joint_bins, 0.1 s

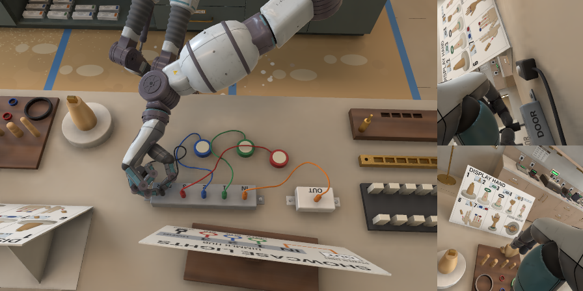R joints 153 26 -80 118 84 -99 91, 596 72 322, 0 0 -100, 100 0 0, 119, tips 21 -14 152, 30 130 154, 6 130 155. L joints -30 105 46 121 -2 -61 31, 771 507 60, 52 79 -33, -84 53 -5, 0, tips 23 -42 133, 27 -67 136, 9 -56 78. Torso joints 269. Camera 975 750 820, -44 -20 -88, -42 91 0

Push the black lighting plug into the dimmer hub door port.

128 128 128 128 128 128 128 255 128 128 128 128 128 128 128 128 128 128 128 128 128 128 128 128 0 128 126 127 128 130 127 128 128 128 128
